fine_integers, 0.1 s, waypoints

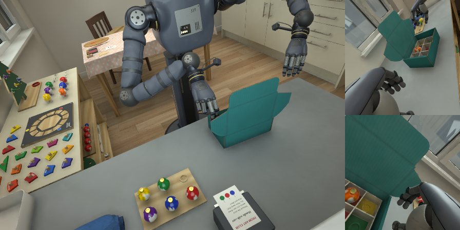R 483 -106 893, 22 -2 -97, 97 -12 22, 32, tips 15 23 124, 24 70 125, 7 71 125, -10 40 66, -22 39 60. L 424 313 905, 11 -14 -98, -63 76 -17, 50, tips 15 -14 124, 22 -80 125, 4 -79 125, -13 -80 121, -28 -82 109. Base. Camera 997 -373 1410, -74 17 -65, 36 92 -17
48259,-10605,89307,22243,19657,2305,3222,1491,2326,12434,2422,7013,12519,669,7084,12495,-985,4047,6618,-2173,3882,5965,42444,31259,90549,-10427,28939,-2552,5041,1489,-1404,12412,2151,-7967,12502,423,-7922,12500,-1280,-7962,12127,-2768,-8187,10893,0,0,0

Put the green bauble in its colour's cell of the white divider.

47987,-15092,89736,22698,19437,2003,3227,1504,2334,12435,2420,7018,12517,673,7164,12501,-988,4052,6622,-2153,3874,5964,42518,31247,90523,-10424,28931,-2534,5041,1475,-1419,12413,2091,-8036,12546,426,-7882,12499,-1277,-7975,12130,-2768,-8188,10891,5,0,1
